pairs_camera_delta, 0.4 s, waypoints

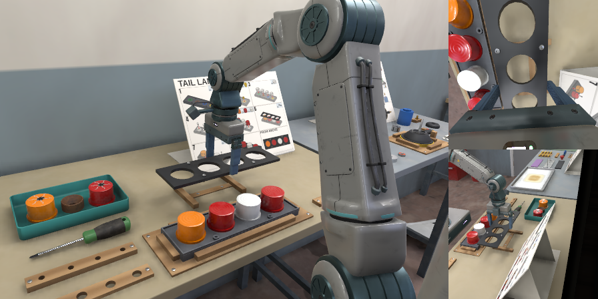R -7 31 905, -6 91 40, -57 -36 74, 100. Base. Camera 1351, 6 -92 -40

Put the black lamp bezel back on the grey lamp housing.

position x=+33 y=+63 z=-119 grip=-10 | base forward=+0 left=+0 turn_left=+0.0
